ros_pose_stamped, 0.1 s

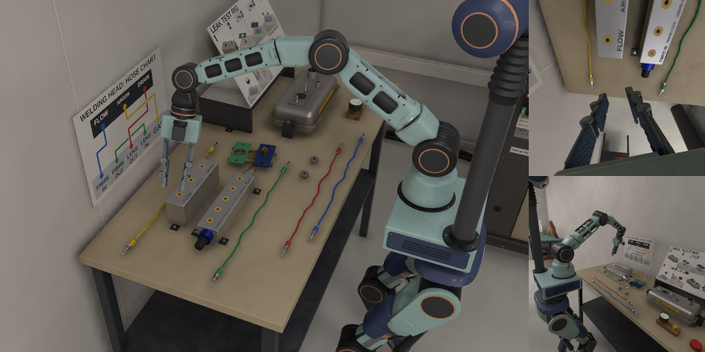R 652 232 196, 4 35 -94, -94 -31 -15, 36. Base. Camera -36 1266 1204, 30 -72 -63, -92 -39 0
pose: {position: {x: 0.6515, y: 0.2324, z: 0.1959}, orientation: {x: -0.806, y: 0.564, z: 0.088, w: 0.157}}
gripper: {position: 0.0361}
base: {forward: 0.0000, left: 0.0000, turn_left: 0.000}

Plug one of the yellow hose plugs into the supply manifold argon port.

pose: {position: {x: 0.6833, y: 0.2447, z: 0.1649}, orientation: {x: -0.734, y: 0.644, z: 0.107, w: 0.188}}
